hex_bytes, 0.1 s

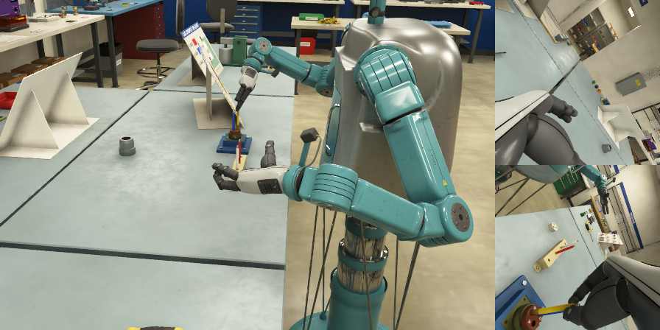R -22 474 1541, -39 92 -8, -9 -13 -99, 0, tips 15 38 125, 17 56 126, 7 45 65. L 1 370 864, -27 -5 96, 89 -38 23, 96, tips 15 12 123, 21 -106 124, 4 -106 125. Base. Camera 619, 1 41 91, 100 -2 0

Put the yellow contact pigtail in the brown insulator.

8187F1837800800800FF0800800800800800800800800800800800800800800800000800800800800800800800800800800800800
